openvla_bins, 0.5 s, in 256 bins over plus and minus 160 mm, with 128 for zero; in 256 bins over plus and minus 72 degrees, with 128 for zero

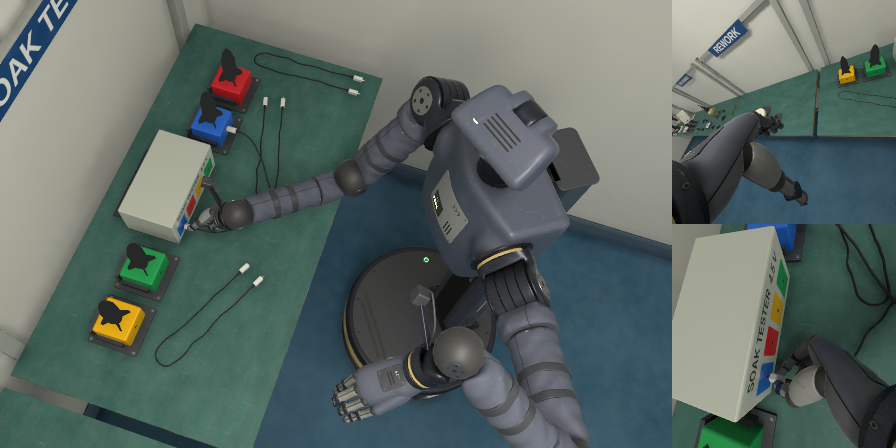R -378 5 1710, -80 43 41, 22 -42 88, 0, tips 16 36 123, 16 56 124, 7 46 63, -10 43 55, -22 42 51. L 60 272 1089, -5 40 92, 96 -23 16, 96, tips 15 12 123, 21 -106 124, 4 -106 125, -13 -107 122, -28 -104 102. Base. Camera 1635, 5 -40 -91

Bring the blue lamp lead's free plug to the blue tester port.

124 127 128 108 122 130 0 128 128 128 128 128 128 128 128 128 128 128 128 128 128 128 128 128 128 128 128 128 255 128 128 128 128 128 128 128 128 128 128 128 128 128 128 128 128 128 128
